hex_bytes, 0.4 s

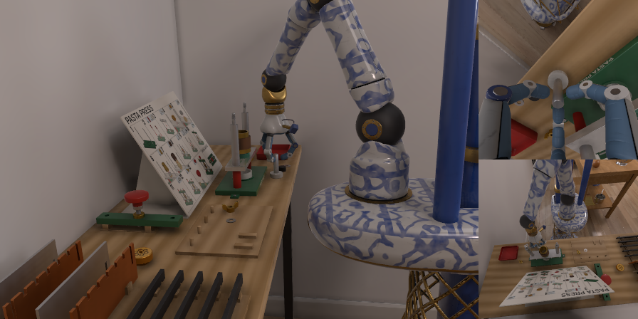R 91 418 1374, -1 100 1, -100 -1 -7, 27, tips 0 -22 133, 18 11 133, -18 11 132. Base. Camera 1273, -1 29 96, 100 5 0

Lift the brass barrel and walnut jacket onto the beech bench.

8027FC5CE7FE800776C2C8007D88008238167FE7D98157FD800800800
